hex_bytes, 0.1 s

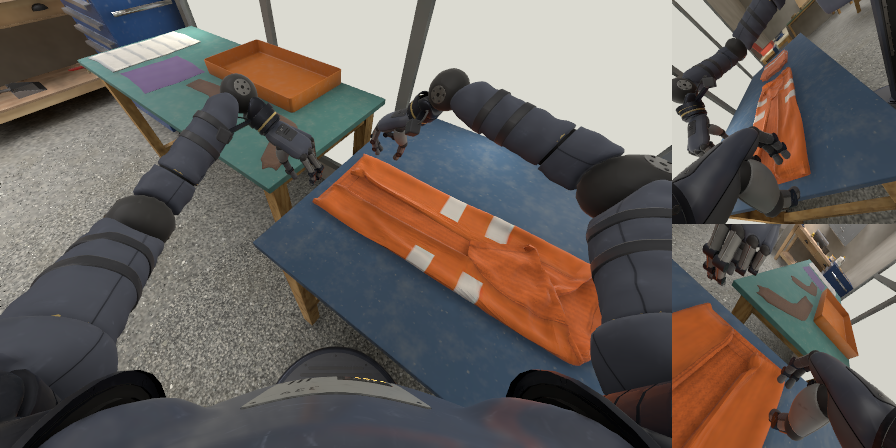R 144 430 543, 9 99 7, -80 3 60, 37, tips 15 22 124, 24 73 125, 6 74 125, -10 40 65, -21 39 59. L -84 429 447, 14 99 -1, -91 14 40, 39, tips 15 -20 124, 23 -74 125, 6 -74 125, -10 -40 67, -22 -39 60. Base. Head 0 55. Camera 1318, 0 82 57, 100 0 0

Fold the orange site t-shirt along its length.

7DA8DB85F8547F58089548008008008008008008008008008008008008008008007AA77687F7F58188B8958800800800800800800800800800800800800800800800800800800800800
